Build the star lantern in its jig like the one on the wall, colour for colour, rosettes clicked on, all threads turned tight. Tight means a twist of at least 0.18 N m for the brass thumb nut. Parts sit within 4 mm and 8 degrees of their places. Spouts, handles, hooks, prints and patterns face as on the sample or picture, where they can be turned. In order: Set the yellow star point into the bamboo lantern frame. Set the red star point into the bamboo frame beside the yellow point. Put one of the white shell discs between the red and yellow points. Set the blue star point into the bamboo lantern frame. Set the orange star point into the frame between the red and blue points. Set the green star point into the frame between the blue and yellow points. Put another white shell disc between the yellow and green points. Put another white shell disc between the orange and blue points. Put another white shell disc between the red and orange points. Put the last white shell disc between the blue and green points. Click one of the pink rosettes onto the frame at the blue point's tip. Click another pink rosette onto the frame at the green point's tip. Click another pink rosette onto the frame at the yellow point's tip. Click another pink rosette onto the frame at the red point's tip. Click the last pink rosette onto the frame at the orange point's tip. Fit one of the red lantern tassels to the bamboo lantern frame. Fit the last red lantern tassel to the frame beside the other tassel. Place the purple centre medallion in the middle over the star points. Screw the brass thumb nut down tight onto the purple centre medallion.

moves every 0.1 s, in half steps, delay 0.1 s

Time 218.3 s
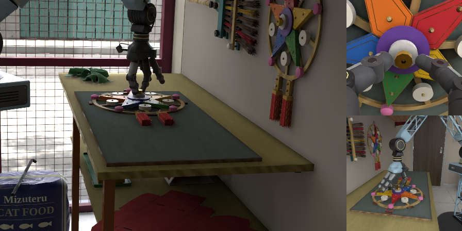C514 R476613785500600500531500595031t500472676i530624657m500526678r470623658e431467711

R500500500500398500500e542514462
R498500499502398501500
R499502497500398500500
R500500500500396500500
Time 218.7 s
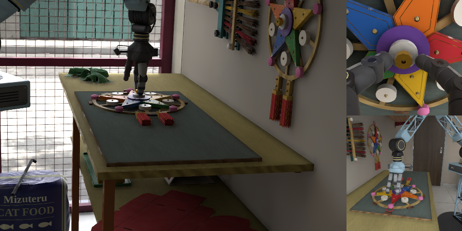C514 R476613785500600500460500592031t500472676i530624657m500526678r470623658e439470704

R499500502500396500500
R501500498499398502500
R501500498500398500500
R498500499500402500500
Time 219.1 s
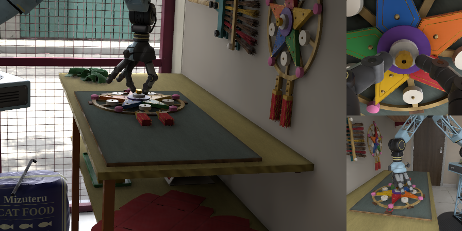C514 R476613785500600500409500541031t500472676i530624657m500526678r470623658e446474698

R498500499500418500500
R500500500500440500500
R500500500500468500500
hold
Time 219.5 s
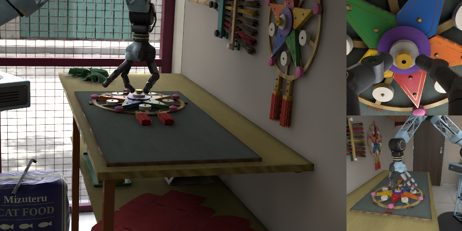C514 R476613785500600500400500497031t500472676i530624657m500526678r470623658e450477694

hold
hold
Rt500502500m500497500
Rt500505500m500495500
Rm500495500
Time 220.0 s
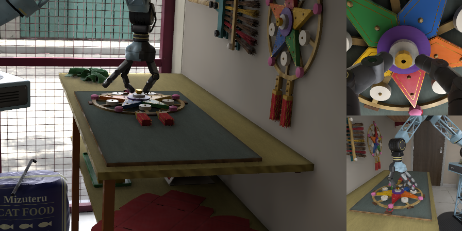C514 R476613785500600500400500497027t500473676i530624657m500524678r470623658e450477694

Rt500505500m500495500
Rt500504499m500493498r500501499
Rt500515494i500495505m500476490r500498502
Rt500526488i500493506m500462479r500494505
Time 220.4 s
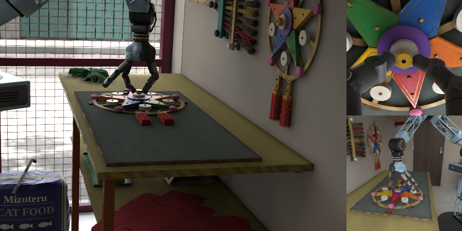C514 R476613785500600500400500497020t500476676i530624658m500520678r470622659e450477694

Ri500493506r500491507
R500500500500508500500t500526489i500492506m500463481r500491507
R500500500500528500500i500492506r500492506
R500502500500554500500i500492506m500463481r500492505
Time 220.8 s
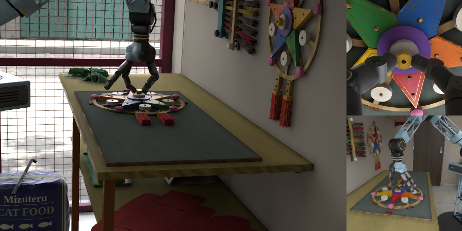C514 R476613785500600500400500505018t500478675i530614665m500519677r470613667e450477695

R500502500500578500500i500492505r500493505
R500502500500594500500t500524489i500492505m500464481r500494504e471482524
R500502500500602500500t500524490i500493504r500494503
R500502500500604500500i500493504m500464482r500498501
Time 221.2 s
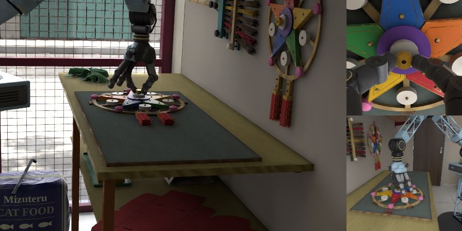C514 R476613785500600500422500562018t500478675i530605672m500519677r470605672e444473700

R500502500500604500500i500494503r500499501
R500500500500602500500i500495502m500465482r500496502
R500502500500602500500t500523490i500496502r500498501
R500502500500602500500i500496502r500501499
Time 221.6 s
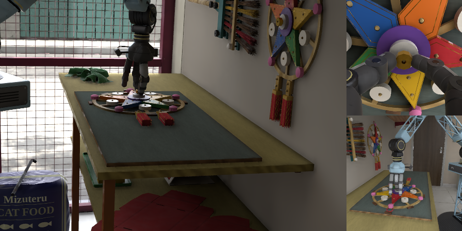C514 R476613785500600501483499599018t500478675i530598675m500519677r470601674e436469706

R500502500500604500500i500496502r500500499
R500502500500604500500
R500502500498602499500r500496502
R500502500498602499500r500494503e471494530
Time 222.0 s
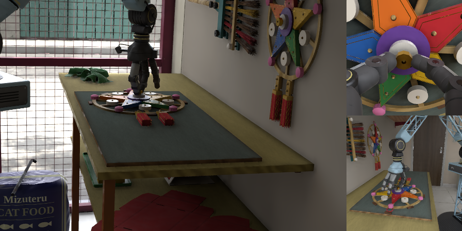C514 R476613785500600501553499585018t500478675i530595677m500519677r470601674e429467713

R500502500500602500500
R500502500500602500500
R500502500500602500500
R500502500500604500500
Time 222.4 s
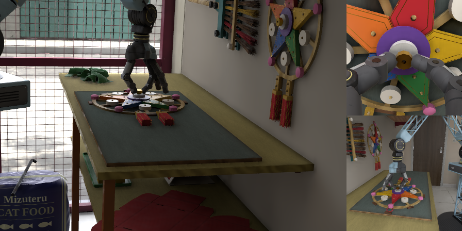C514 R476613785500600500596500528018t500478675i530595677m500519677r470596676e422466719

R500502500500604500500
R500502500500602500500
R500502500500602500500
R500502500500602500500
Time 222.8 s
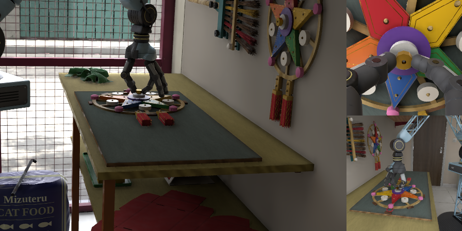C514 R476613785500600501590500456018t500478675i530595677m500519677r470595676e415466725

R500502500500604500500
R500502500500604500500
R500502500500602500500
R500502500498602499500
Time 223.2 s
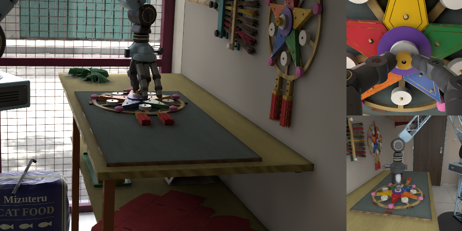C514 R476613785500600501538501407018t500478675i530595677m500519677r470595676e408467732

R500502500498600499500
R500502500500586500500e478510525
R500502500500566500500t500518493m500473488
R500502500500536500500t500506498m500490497
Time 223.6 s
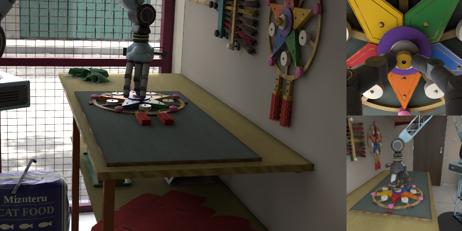C514 R476613785500600500478500402018t500478675i530595677m500519677r470595676e402469738

R500502500500514500500t500499500m500500501
Rm500500499
Rt500499500m500500499
hold
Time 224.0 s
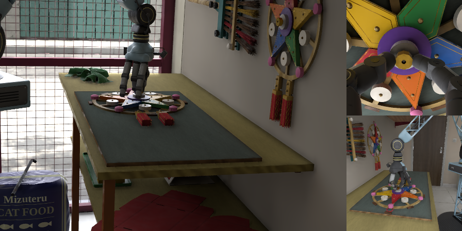C514 R476613785500600500471500404022t500476675i530595677m500521677r470595676e402469738

Rt500497500m500502500
hold
Rt500497499m500503500
Rt500499500
R500500500500496500500t500501500m500503501
R500498500500476500500
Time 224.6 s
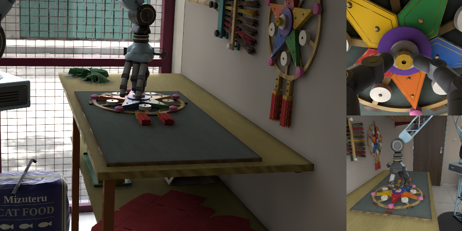C514 R476614785500600500472500404027t500473675i530595677m500523677r470595676e402469738

R501496498500452500500
R501498498500426500500
R500498500500408500500t500499500i500509496r500508496
R500498500500398500500
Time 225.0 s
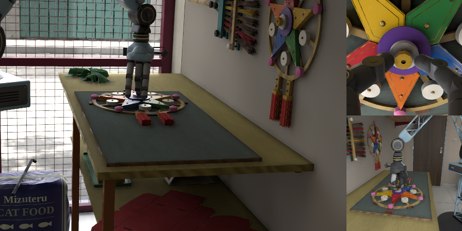C514 R476613785501600500510500401028t500474675i530595677m500525678r470596676e406467734

R502498501500396500500i500514492r500514492
R500500500500396500500i500513491m500501500r500516490
R500500500500398500500t500499500i500513491r500516489
R501500498499398502500t500499501i500514489r500514490
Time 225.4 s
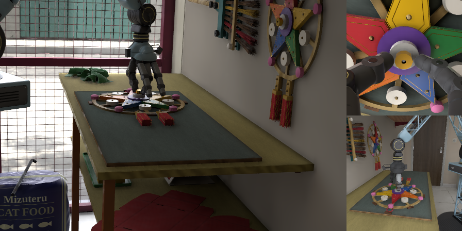C514 R476613785501600500574499433029t500473675i530610668m500525678r470612667e412466728

R503498499499398502500i500511491r500509493
R502500501502398501500i500508494r500506495
R500500500502398501500i500505497
R498500499500396500500r500501499
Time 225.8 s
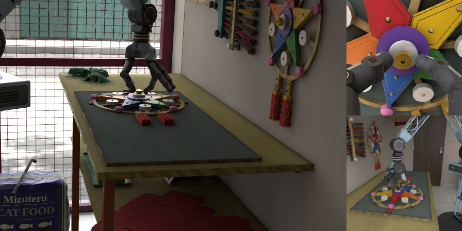C514 R476613785501600501600499499030t500472676i530624658m500526678r470624658e420466721

R499500502500396500500e538504465
R499498502500398500500r500502498
R501498498500398500500i500501499
R500500500499398502500
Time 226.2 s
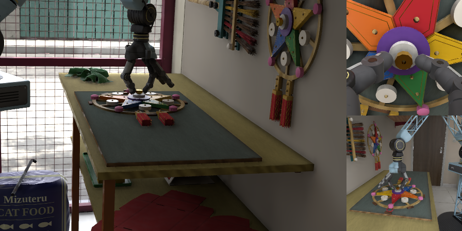C514 R476613785501600501575499567030t500472676i530624658m500526678r470623659e427466714

R500502500499398502500
R501500498500398500500r500503497
R498500499500398500500i500502498
R498500499500398500500
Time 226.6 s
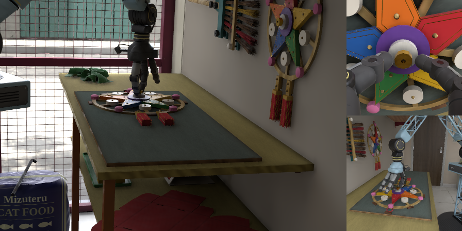C514 R476613785500600500511500599030t500472676i530623658m500526678r470623659e434468708

R502502501499398502500
R501500498499396502500e544518463
R500498500500396500500
R498500499502398501500
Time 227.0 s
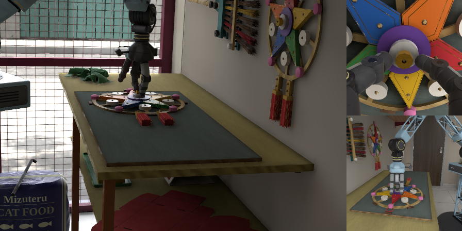C514 R476613785500600500442500581030t500472676i530623659m500526678r470622659e442472702

R498502499500398500500
R500500500500398500500
R500500500500412500500
R500500500500430500500
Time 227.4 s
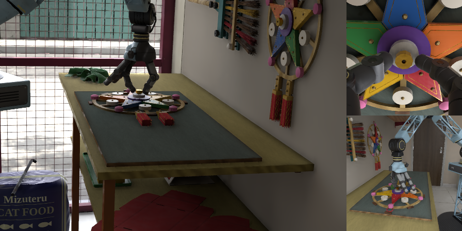C514 R476613785500600500403500523030t500472676i530623659m500526678r470622659e448476696

R500500500500458500500
R500500500500482500500
hold
hold
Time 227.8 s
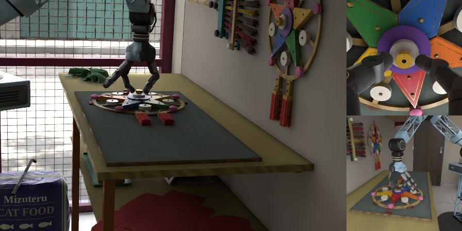C514 R476613785500600500400500496030t500472676i530623659m500526678r470622659e450477694

hold
R500500500500492500500
R500500500500486500500t500502500i500502498m500499501r500502498
R501500498500488500500t500506500m500496501
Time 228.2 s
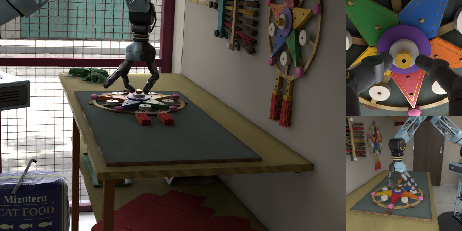C514 R476613785500600500400500492030t500472676i530623659m500526678r470622659e451477694

hold
Rt500505500m500494500r500503497
Rt500507498i500501499m500489496r500502498
Rt500515494i500498502m500477490r500499501
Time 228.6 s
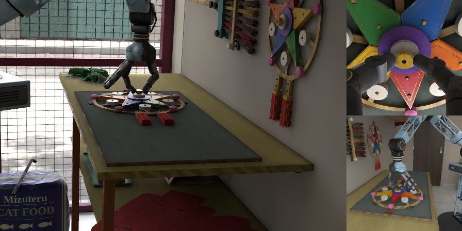C514 R476613785500600500401500490022t500476676i530622660m500521679r470621660e451477693

R499500502500504500500t500520491i500494505m500470485r500495504
R499502502500524500500t500518492i500492506m500474488r500492506
R500502500500548500500t500519492i500492506m500473488r500492506e489492510
R500502500500574500500t500521492i500494504m500470486r500492506
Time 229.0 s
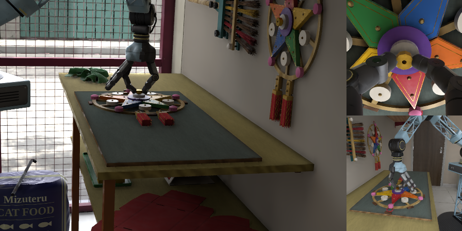C514 R476613785500600500400500506018t500478675i530611668m500520677r470614666e450477695

R499502502500590500500t500522491i500498501m500467485r500492505
R499502502500600500500r500494504
R499502502500602500500t500521491i500502498m500468485r500497502
R499502502500604500500m500469486r500496502
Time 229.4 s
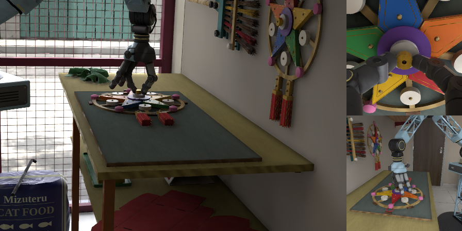C514 R476613785500600500426500567018t500478675i530604673m500519677r470607671e443472701

R499502502500604500500t500520492m500470486r500497501
R499502502500606500500
R500502500500606500500r500496502
R502502501500604500500m500470487r500494503
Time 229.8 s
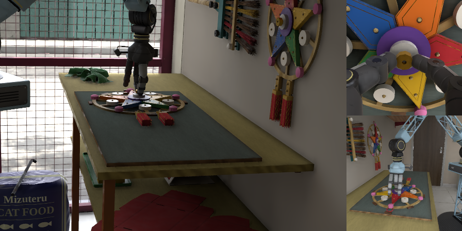C514 R476613785500600501491499600018t500478675i530602674m500520677r470603673e435469707

R502502501500604500500e469490530
R502502501500604500500
R502502501498604499500m500471487r500497501
R502502501498604499500
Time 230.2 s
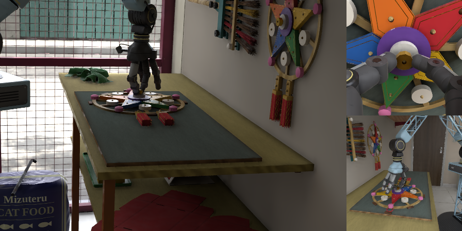C514 R476613785500600501560500580018t500478675i530602674m500520677r470597675e428467714

R502502501500604500500t500519492r500497501
R501502498500604500500m500472487
R501502498500604500500
R501502498500606500500
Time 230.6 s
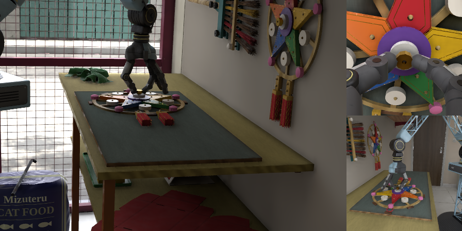C514 R476613785500600501598500519018t500478675i530602674m500520677r470594676e421466720

R501502498500606500500
R501502498498604499500e471504530
R501502498498604499500
R501502498500604500500
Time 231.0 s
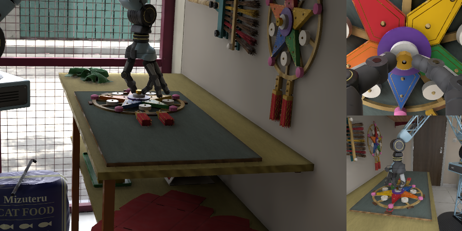C514 R476613785501600500585500447018t500478675i530602674m500519677r470594676e414466726

R501502498500604500500
R499502497500604500500t500521492i500506496m500471487
R499502497500604500500
R498502499500604500500
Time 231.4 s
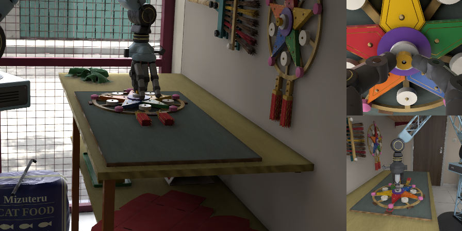C514 R476613785501600500527500404018t500478675i530603674m500519677r470594676e407467733

R498502499500592500500
R498502499500576500500t500518493m500474489
R498502499500548500500t500508497i500502499m500488496
Rt500499500i500501500m500499500
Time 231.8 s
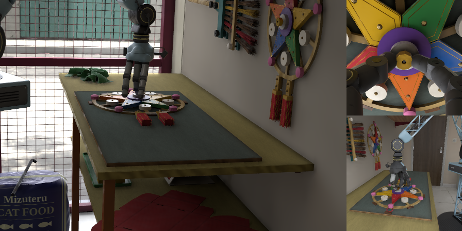C514 R476613785500600500473500404018t500478676i530603674m500520677r470594676e401469738

Rm500501500
Rt500499500
R500504500i500499501m500501500
Rt500498500i500503498m500502500r500506497
Rt500496500i500503498m500505501
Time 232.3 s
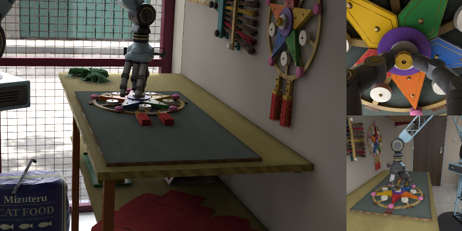C514 R476613785500600500472500404022t500475676i530604673m500521677r470594676e401469739

R500502500r500505498
Rm500506501
Rt500499500
R500500500500482500500m500505501
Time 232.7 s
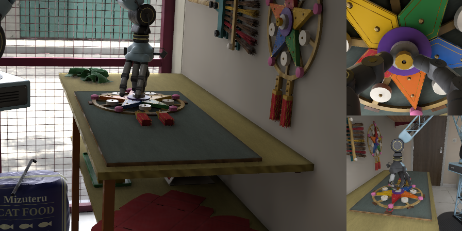C514 R476613785500600500472500404028t500472676i530603674m500523677r470600674e401469739

R500498500500458500500t500501500m500505501
R501498498500432500500
R501498498500412500500i500512492m500500501r500512493
R500498500500400500500t500499500i500510493m500498500r500516490
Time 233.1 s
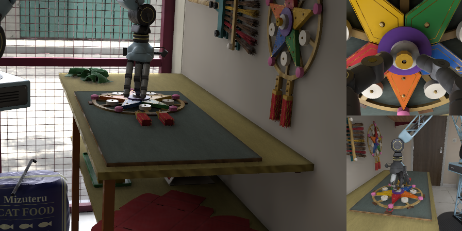C514 R476613785501600500505500400032t500472676i530603673m500528678r470600674e405468735

R500498500500396500500t500499500i500515489m500498500r500516489
R500498500500396500500i500509493r500514490
R500500500499396502500i500510492r500510492
R500500500499398502500i500508493
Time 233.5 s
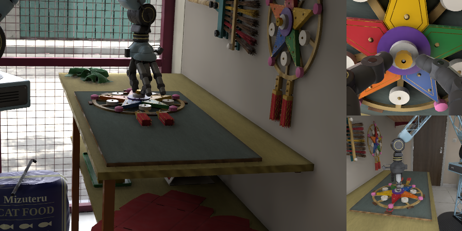C514 R476613785501600500571499429031t500472676i530618663m500526678r470620661e412466728

R500500500502398501500r500503497
R500498500502398501500e540496461
R500498500500398500500
R502500501500398500500
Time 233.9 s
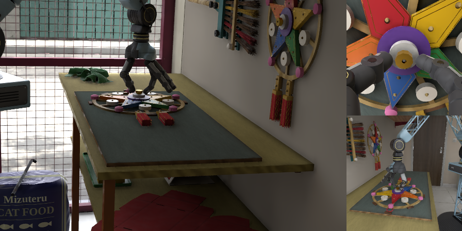C514 R476613785501600500600500494031t500472676i530624657m500526678r470624657e419465721

R499500502500396500500
R500500500500396500500
R500500500499398502500
R500500500499398502500
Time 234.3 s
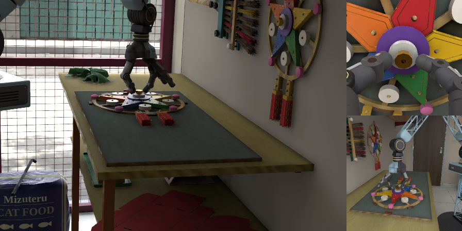C514 R476613785501600500578499563031t500472676i530624657m500526678r470624657e426466715

R500500500500398500500
R498500499500398500500
R498500499500398500500
R500500500499398502500e544516463
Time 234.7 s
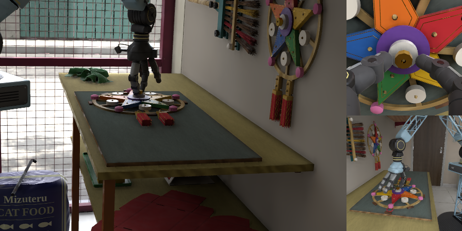C514 R476613785501600500517500599031t500472676i530625657m500526678r470624657e433468709

R500500500499398502500
R501500498501398503500
R500500500502396501500
R498500499500396500500
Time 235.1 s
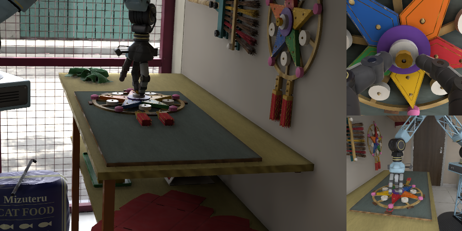C514 R476613785500600500447500585031t500472676i530625657m500526678r470624657e441471702

R498502499500398500500
R500500500500398500500
R501500498500408500500
R500500500500424500500
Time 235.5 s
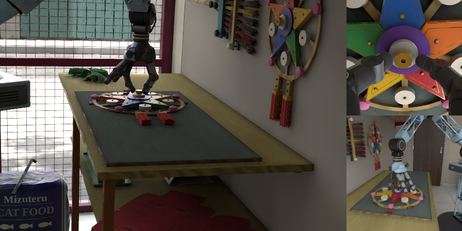C514 R476613785500600500404500527031t500472676i530625657m500526678r470624657e448475696

R500500500500448500500
R501500498500476500500
hold
hold
